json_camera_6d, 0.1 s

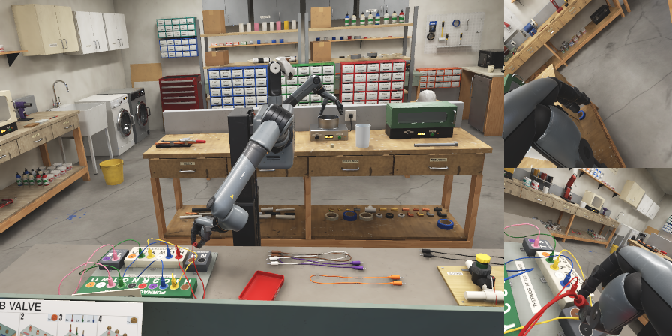R -194 263 1397, -35 84 41, -55 -54 63, 0, tips 12 35 123, 24 57 125, 6 45 64, -14 43 57. L 476 -332 2380, 5 94 34, -99 1 14, 96, tips 17 13 122, 29 -106 123, 6 -107 125, -18 -107 121. Base. Camera 868, -5 -94 -33
{"right": {"position": [-0.194, 0.263, 1.397], "rotation": [-0.754, 0.006, -0.656, -0.554, -0.543, 0.631], "gripper": 0.000, "thumb": [0.012, 0.035, 0.123], "index": [0.024, 0.057, 0.125], "middle": [0.006, 0.045, 0.064], "ring": [-0.014, 0.043, 0.057]}, "left": {"position": [0.476, -0.332, 2.380], "rotation": [-0.130, 0.340, -0.932, -0.990, 0.006, 0.140], "gripper": 0.096, "thumb": [0.017, 0.013, 0.122], "index": [0.029, -0.106, 0.123], "middle": [0.006, -0.107, 0.125], "ring": [-0.018, -0.107, 0.121]}, "base": [0.000, 0.000, 0.000]}

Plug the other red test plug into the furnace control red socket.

{"right": {"position": [-0.251, 0.264, 1.385], "rotation": [-0.605, -0.154, -0.781, -0.677, -0.418, 0.606], "gripper": 0.000, "thumb": [0.019, 0.052, 0.117], "index": [0.023, 0.039, 0.117], "middle": [0.006, 0.045, 0.064], "ring": [-0.013, 0.043, 0.057]}, "left": {"position": [0.476, -0.332, 2.381], "rotation": [-0.130, 0.339, -0.932, -0.990, 0.006, 0.140], "gripper": 0.096, "thumb": [0.017, 0.013, 0.122], "index": [0.029, -0.106, 0.123], "middle": [0.006, -0.107, 0.125], "ring": [-0.018, -0.107, 0.121]}, "base": [0.000, 0.000, 0.000]}
